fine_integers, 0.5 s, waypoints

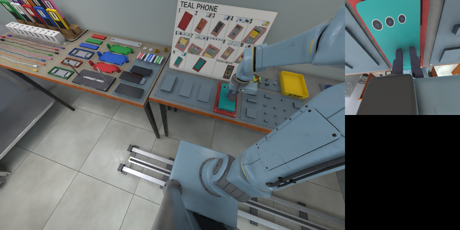R 415 45 856, 0 0 -100, 2 -100 0, 14. Base. Camera 0 204 1309, 44 14 -89, 31 -95 0
41497,4531,85595,-31414,-251,-22,1381,0,0,0

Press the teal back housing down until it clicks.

41416,4504,84990,-31405,-131,80,1374,-1,1,2
